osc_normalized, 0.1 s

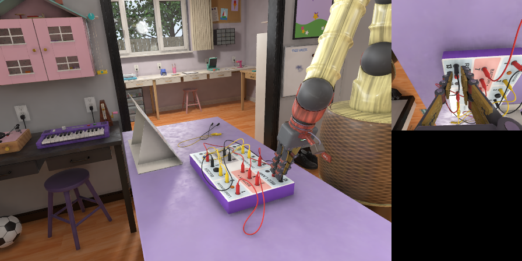R 480 186 90, 11 -33 -94, 97 25 3, 21. Base. Camera 799 846 490, -8 -94 -34, -99 10 -6

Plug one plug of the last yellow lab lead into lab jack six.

[-0.008, 0.020, 0.073, 0.013, 0.007, 0.000, 0.61, 0.000, 0.000, 0.000]
